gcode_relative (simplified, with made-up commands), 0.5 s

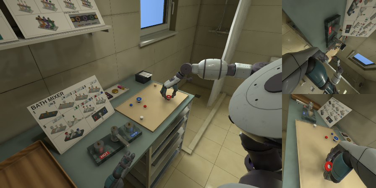R 706 -457 843, 0 0 -100, 69 73 0, 35, tips 22 29 153, 34 83 154, 9 85 154. L 503 179 972, 7 -85 52, -45 44 78, 119, tips 21 14 152, 30 -130 154, 6 -130 154. Base. Camera 236 388 1504, 56 -61 -56, -75 -67 -1

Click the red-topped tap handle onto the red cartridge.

T1 G91 G1 X0.0 Y0.0 Z0.0 A0.0 B0.0 C0.0 S18.0
T1 M100 (thumb) 0.3 7.3 -2.1
T1 M100 (index) -0.3 -5.6 -2.1
T1 M100 (middle) 0.5 -4.8 -2.0
